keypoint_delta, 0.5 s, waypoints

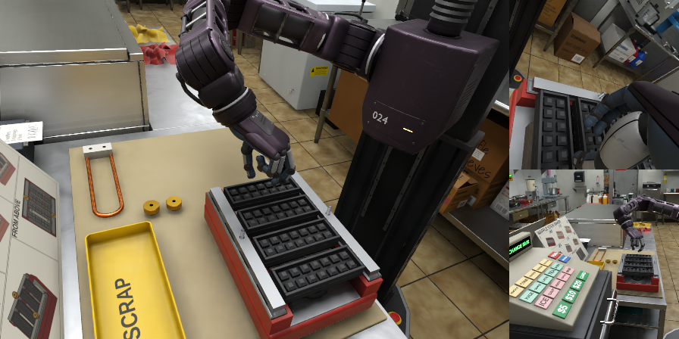R 53 341 445, 1 100 -1, 98 -2 -19, 27, tips 13 20 105, 19 59 105, 5 59 105, -8 34 56, -18 33 49. Base. Camera 484, 7 60 80, 99 -11 0

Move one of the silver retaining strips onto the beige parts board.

R612516466504501475505499536t500499500i500500500m500500500r500500500l501500499 B500500500
